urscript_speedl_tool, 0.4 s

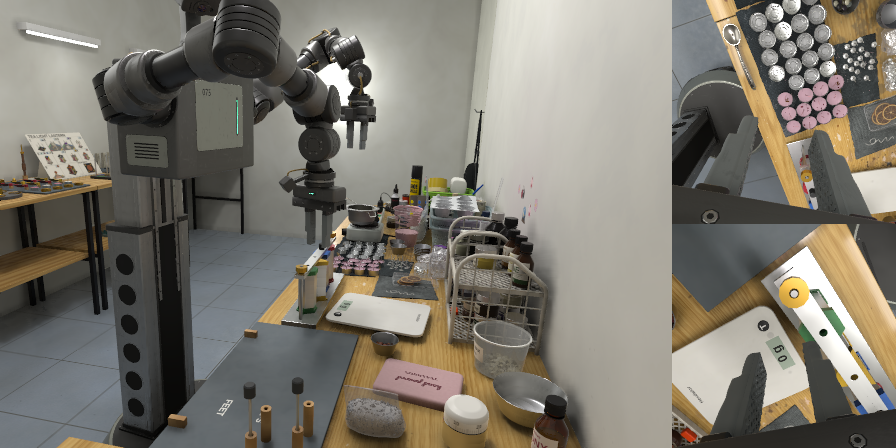R -29 267 943, 1 100 1, -83 1 56, 30. L 68 91 1443, 0 100 0, 74 0 -67, 40. Base. Camera 461, 1 24 97, 100 -4 0

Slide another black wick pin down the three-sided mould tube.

speedl(in_tool([0.204, -0.133, -0.003, 0.00, 0.00, 0.00]), a=5) # right
rq_move(187) # right
speedl(in_tool([0.000, 0.000, 0.000, 0.00, 0.00, 0.00]), a=5) # left
rq_move(162) # left
set_base([0.000, 0.000, 0.000])
